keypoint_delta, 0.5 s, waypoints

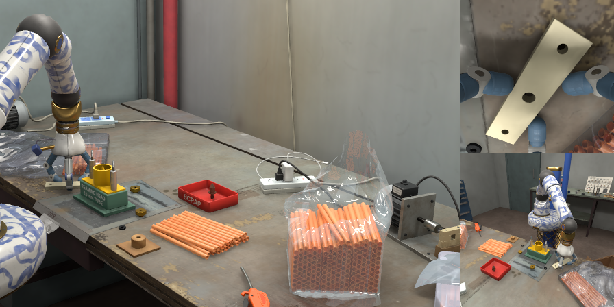R -407 715 1842, 0 100 -1, -18 1 98, 48, tips 0 -31 134, 28 16 134, -28 16 134. Base. Camera 718, 1 32 95, 100 -2 0

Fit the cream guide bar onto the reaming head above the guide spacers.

R500505500497501514503500485t500505498i492494496m508495496 B500500500
